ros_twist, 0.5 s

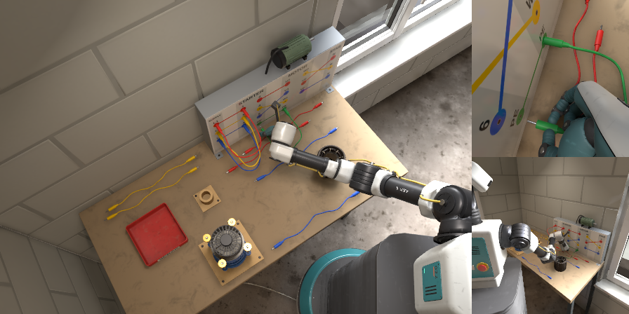R 535 -544 32, 70 -9 -70, -64 -52 -57, 1, tips 18 34 106, 19 56 108, 7 45 63, -10 43 56, -22 42 51. Base. Camera 486 140 1418, 10 -38 -92, -99 -14 -5

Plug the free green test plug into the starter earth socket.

twist: {linear: {x: 0.000, y: -0.003, z: 0.000}, angular: {x: 0.00, y: 0.01, z: 0.00}}
gripper: {position: 0.000}
thumb: {thumb_x: 0.000, thumb_y: 0.000, thumb_z: 0.000}
index: {index_x: 0.000, index_y: 0.003, index_z: 0.000}
middle: {middle_x: 0.000, middle_y: 0.000, middle_z: 0.000}
ring: {ring_x: 0.000, ring_y: 0.000, ring_z: 0.000}
little: {little_x: 0.000, little_y: 0.000, little_z: 0.000}
cmd_vel: {linear: {x: 0.000, y: 0.000}, angular: {z: 0.000}}
